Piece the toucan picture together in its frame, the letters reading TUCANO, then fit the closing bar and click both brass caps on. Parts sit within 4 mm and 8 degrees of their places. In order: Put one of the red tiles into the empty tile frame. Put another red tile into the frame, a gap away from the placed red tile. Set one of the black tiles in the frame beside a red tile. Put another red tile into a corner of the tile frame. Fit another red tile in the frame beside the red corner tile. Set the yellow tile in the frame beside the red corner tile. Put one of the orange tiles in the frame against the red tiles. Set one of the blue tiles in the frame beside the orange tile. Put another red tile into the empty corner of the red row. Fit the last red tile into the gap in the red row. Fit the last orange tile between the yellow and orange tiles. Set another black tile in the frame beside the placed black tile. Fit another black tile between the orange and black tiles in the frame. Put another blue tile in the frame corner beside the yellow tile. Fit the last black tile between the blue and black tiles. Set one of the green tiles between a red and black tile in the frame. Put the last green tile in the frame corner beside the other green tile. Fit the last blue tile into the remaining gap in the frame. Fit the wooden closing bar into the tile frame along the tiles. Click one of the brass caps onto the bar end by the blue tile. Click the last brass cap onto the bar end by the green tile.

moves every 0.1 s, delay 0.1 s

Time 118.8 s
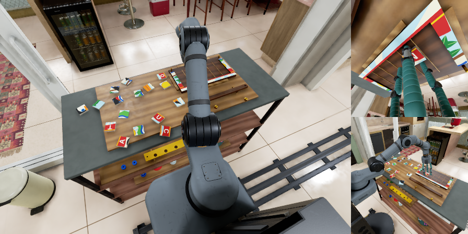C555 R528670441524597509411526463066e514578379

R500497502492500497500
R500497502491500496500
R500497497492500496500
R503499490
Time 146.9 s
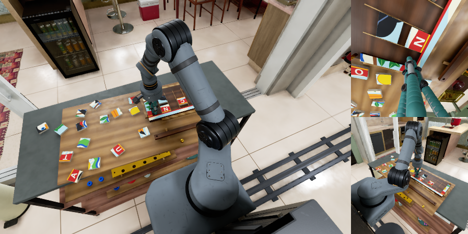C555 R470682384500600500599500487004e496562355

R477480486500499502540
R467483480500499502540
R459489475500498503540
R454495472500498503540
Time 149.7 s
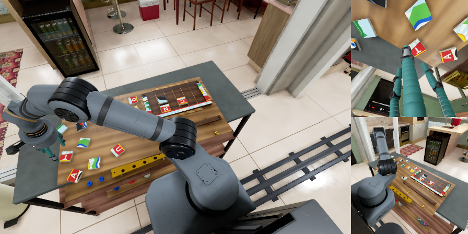C555 R365674322474596499596526503071e438578316

R502524500
R501526500500500501485
R500519499
R500508499
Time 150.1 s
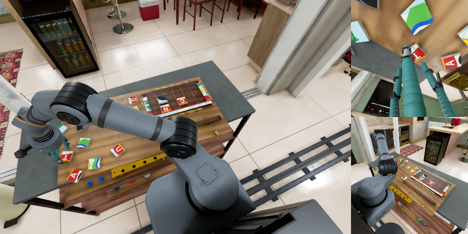C555 R366684321474596499596526503069e436583316

R500501500
hold
hold
hold
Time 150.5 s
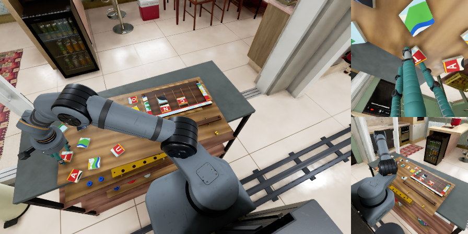C555 R366685321473596499596527503059e436583316

R500500500500500500507
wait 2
R500496500500500500490
R502492501
R507485504
R515479508
R528476515500499500500
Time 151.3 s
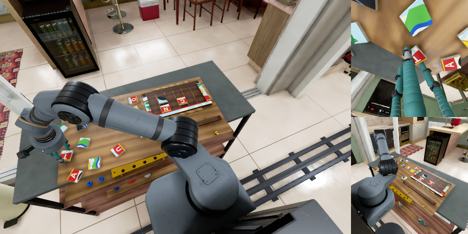C555 R368680323473596500596527503058e440578317

R538478521500498500500
R547485525499497500500
R552493528499497500500
R553497529500497500500
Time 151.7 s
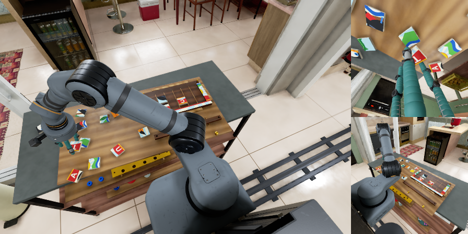C555 R385672332472596499596528506058e457567325

R554499529500497500500e541489521
R554500529499497500500
R555500530499497500500
R554500530499497500500
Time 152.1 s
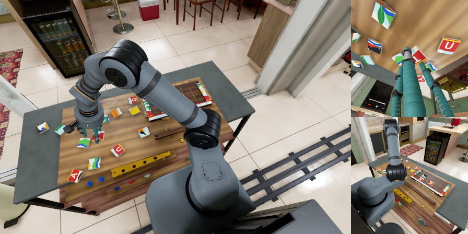C555 R409672345470595497595530510058e476562334

R553500529500497500500
R554501529500497500500
R554500529500497500500
R554500529499497500500
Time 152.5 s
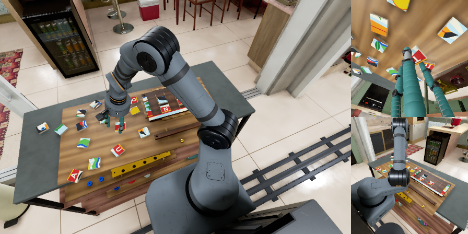C555 R433672358469595496594531514058e494559341

R554500530500497500500
R554500530500497500500
R553500529500497500500
R554500529500497500500
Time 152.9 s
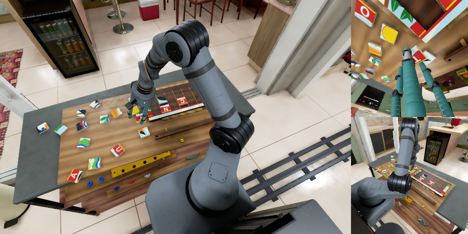C555 R457672371468595494593532518058e511559347

R554500529500497500500
R554500530500497501500
R553500529500497501500
R553500529500497500500
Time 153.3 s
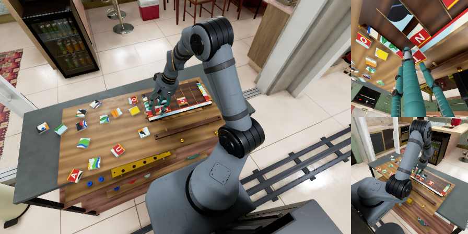C555 R481671384467594493591534522058e527560354

R554500530500497500500e533511514
R554500530500497500500
R554501529500498500500
R553502529500498500500
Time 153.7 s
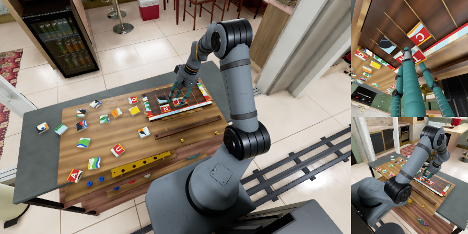C555 R504671397466594490590535526058e541565360

R550503528500497500500
R545503525
R538504520500498500500
R525503514
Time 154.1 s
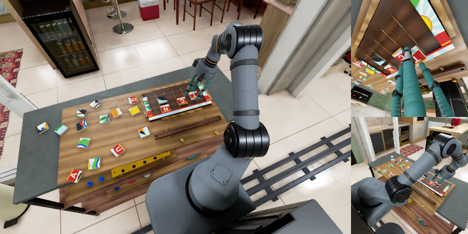C555 R526672409466593488589536529058e552573368

R514502508
R506501504
hold
hold
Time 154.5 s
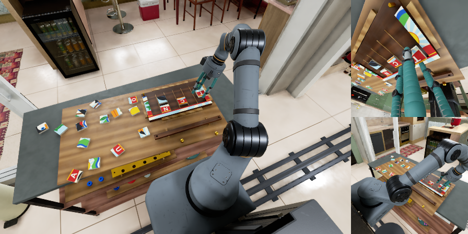C555 R532673412466593488588536530058e554575369

hold
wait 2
R499499500
hold
hold
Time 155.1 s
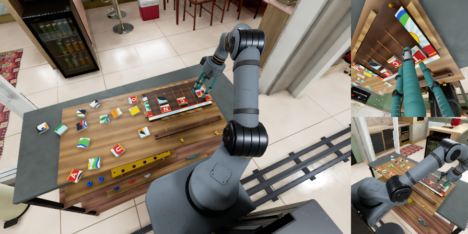C555 R531673412466593488588536530058e554575369

hold
R498503501
R496507501
R496513502500500501500
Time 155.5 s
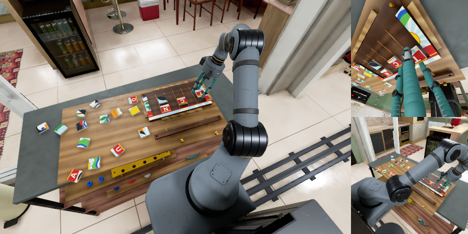C555 R530674413466593488588536530058e553576370

R498516501
R500514501
R500509500
R501504501
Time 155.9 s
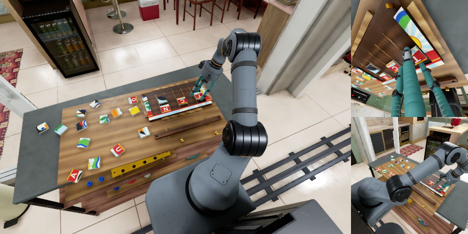C555 R530680413465593488588537530058e553579372

R503502501500500499500
R501502500502500494500
R498503499503500490510
R498502499503500493508
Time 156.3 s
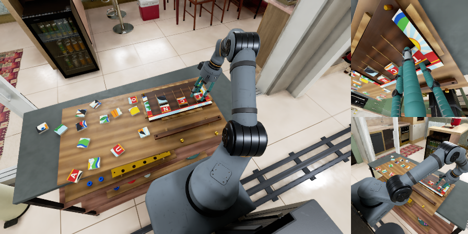C555 R530681413473596491591529531059e550577371

hold
hold
hold
hold
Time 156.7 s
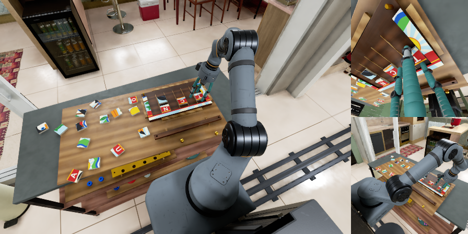C555 R530682413474596492591527531066e549576370

hold
R500495500
R499490499
R496486496500498500500
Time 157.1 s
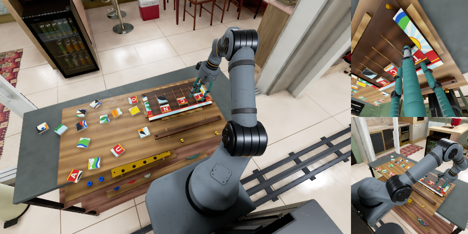C555 R530679413474596492591527531066e550575369

R490483491500494500505
R480483483500489499500
R472486476499484499500e483488488
R465492469499480500500
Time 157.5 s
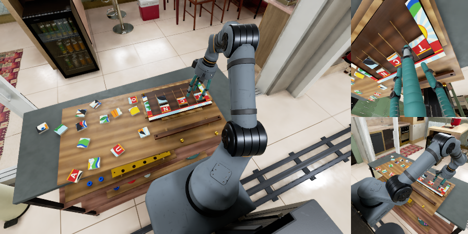C555 R522672406477597488585526545071e545569365

R461497465500477500500
R458500463500476500500
R457500463500475500500
R458500463499475500500
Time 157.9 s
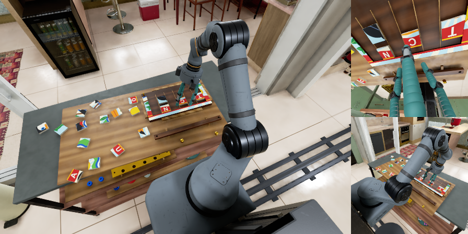C555 R504672390483597482563525573071e532564359

R459500463499476500500
R459500464500476500500
R458500464500476500500
R458500464499476501500
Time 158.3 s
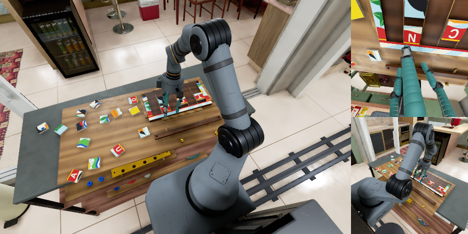C555 R486672374491597477532525591071e518562353

R459500464499475501500
R459500464500476500500
R459500464500476500500e465503484
R458500465500475501500e467506483
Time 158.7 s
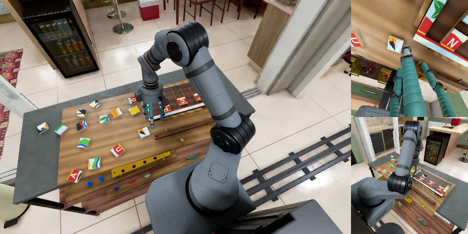C555 R467672357500597475496525597071e502562347

R459500466500476501500
R459501466500476501500
R459501466500476501500
R459503467500476500500
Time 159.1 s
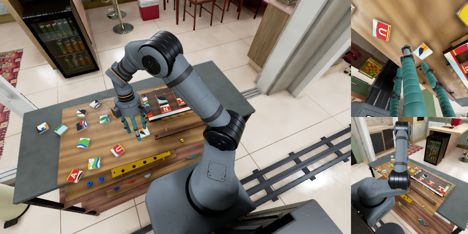C555 R449672342509597477460525588071e486564339

R461505468500477500500
R465507472500480501500
R471508477500483501500
R481506484500489501500
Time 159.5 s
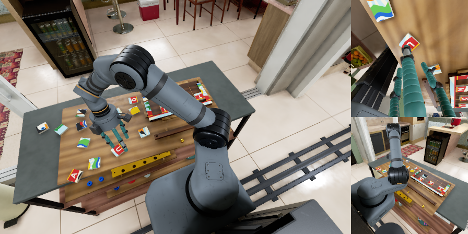C555 R434675330516597481434525571071e469569332

R489504491500494501500
R495502497
hold
hold
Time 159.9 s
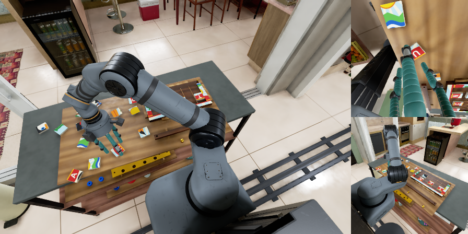C555 R431676327516597482430525567071e466571330

hold
R502506500500500499500
R504512500500499498500
R503518501
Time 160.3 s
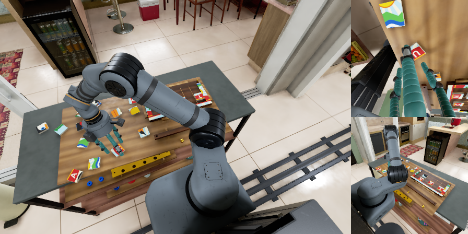C555 R431679327518597482430526567071e465572330

R501520500500500499485
R500514500
R500505500
hold
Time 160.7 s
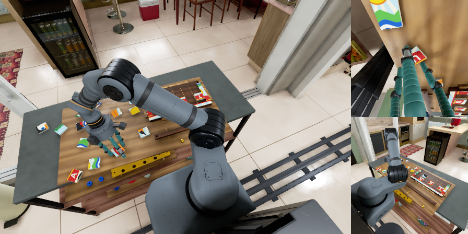C555 R432685327519596481430526567060e463576331

hold
hold
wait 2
R500497500500500500492
R501492501
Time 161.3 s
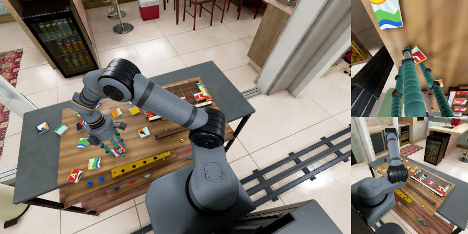C555 R432684327519596482430526567059e463575331

R505485505500504500500
R512479510500509500500
R523477519499515499500
R531479527499520499500
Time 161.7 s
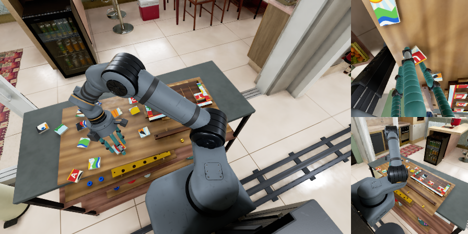C555 R436677331517597480437526573058e471569334

R537486534498525499500e541489523
R541493537498528499500
R542498538498529499500
R542499540499529499500
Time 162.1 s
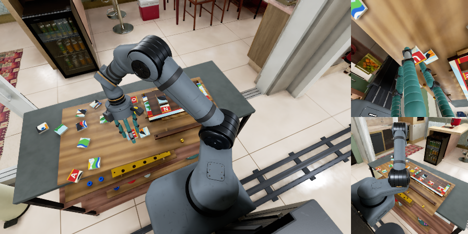C555 R452672346508596473470528591058e490565344

R542500541499529500500
R543500540498529500500
R543500541498530500500
R543500542499530500500
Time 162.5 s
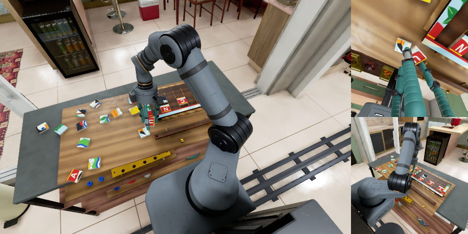C555 R471672364495595469513531594058e508564354

R543500542499529500500
R543500542499529500500
R543500542499529500500
R543500542500529501500e540508511
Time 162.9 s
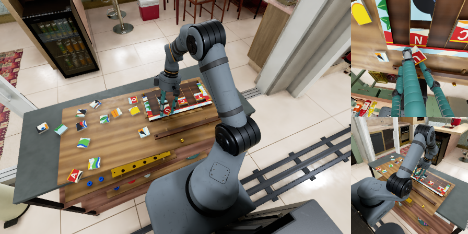C555 R490672382481594472554534577058e526566361

R543501542500529501500
R543502541500529501500
R537503537500525501500
R531504530500520501500
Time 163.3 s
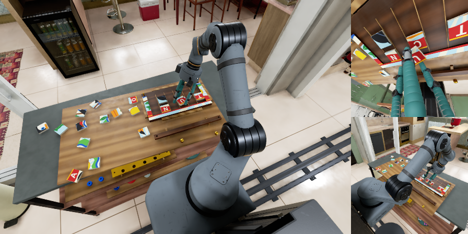C555 R509672401469593482581536547058e541570366

R521503520501514500500
R512501512501508500500
R504500505
R500500501500501499500
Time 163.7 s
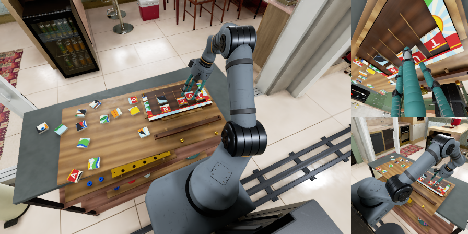C555 R517673409465593488588537531058e546572368

hold
hold
hold
R501503500
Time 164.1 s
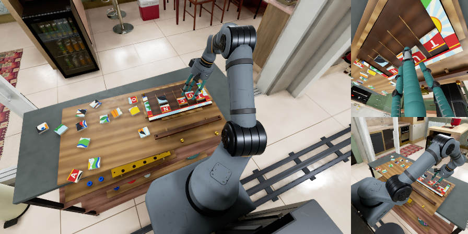C555 R517673409466593488588536530058e546572368

R501507499500501501500
R501512499
R501514500
R500512500
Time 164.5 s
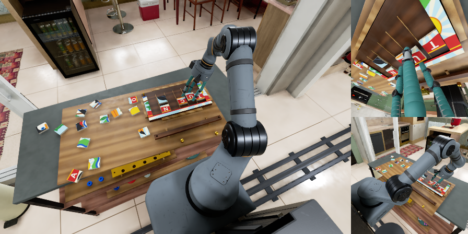C555 R517677408465593489588537530058e546574369

R500508500
R501504500
R502502501500500499500
R501502500501500494500
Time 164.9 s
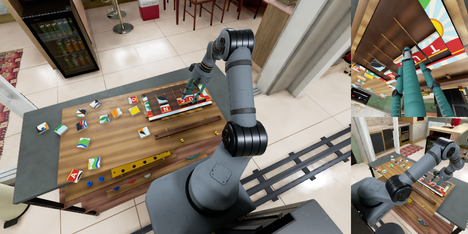C555 R518680408465593489588536530058e546575370

R498504500503500490510
R497503499503500493508
hold
hold
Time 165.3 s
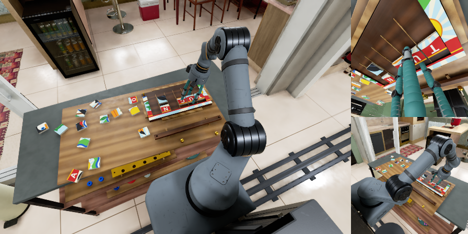C555 R517682408475596492591527531066e542573369

hold
hold
hold
R500495500
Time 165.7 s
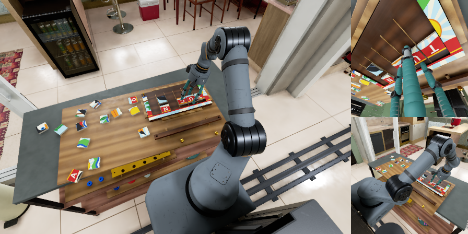C555 R517682408474596492591527530066e542573369

R499490500
R495485499500502500500
R488483498500506499500
R475483496500511499500
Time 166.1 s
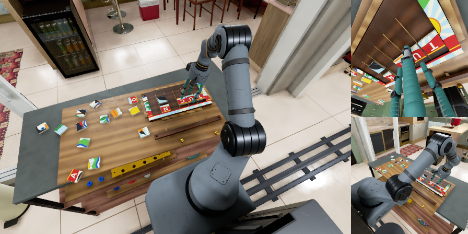C555 R516677408474596493592527528066e541569366

R463486494499516500500
R454492492499521500500e477490487
R449497492500524500500
R447499491500525500500
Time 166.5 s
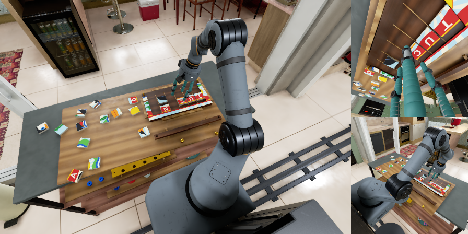C555 R499672405474597499597526502066e530564360

R446500491499525500500
R446501491499525500500
R446500491499526501500
R447500491500526501500
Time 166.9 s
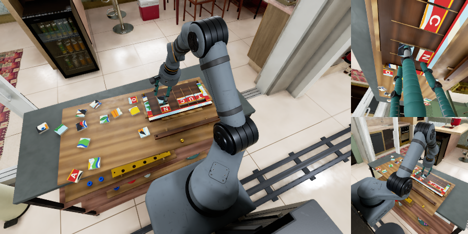C555 R475672401476597508590525465066e514561356

R447501491500526500500
R448504491499526500500
R450506491499525501500
R456508492500522501500
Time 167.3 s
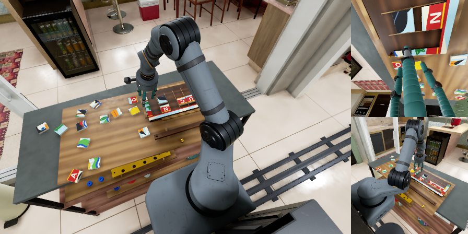C555 R452673397481597515570524433066e494562353

R464508493500518500500e467510494
R476507495500513500500
R487504497500508501500
R495502499
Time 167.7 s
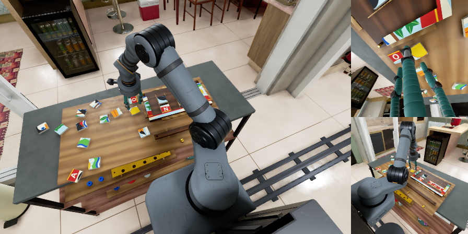C555 R438676394485597519552524418066e483565352

hold
hold
R500505499502500499500
R500512499503501499500
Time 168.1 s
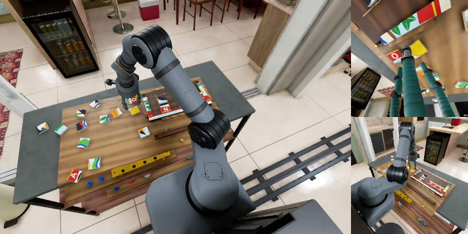C555 R437677394485597520551525417066e482566352

R499517499502500499500
R499519500501500499490
R500513501
R500505500
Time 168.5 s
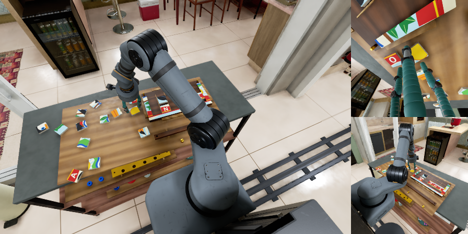C555 R437684394487597522551526418062e479570353

hold
hold
hold
R500497501500500500492
R502492501
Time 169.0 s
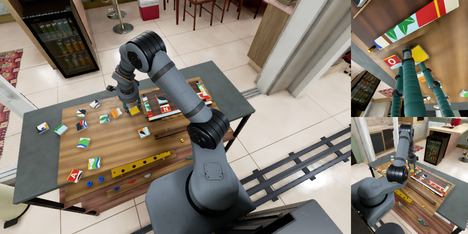C555 R437685394487597522551526418059e479569353

R507485503500497501500
R514479505500494501500
R525477510501489500500
R534479514501485500500
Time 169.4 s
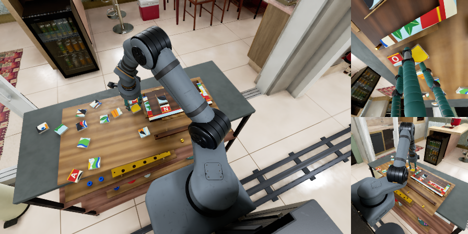C555 R441677396484596522556527422058e487563352

R541486517500481501500
R546493519501479501500
R548497520501478501500
R549499520501478501500
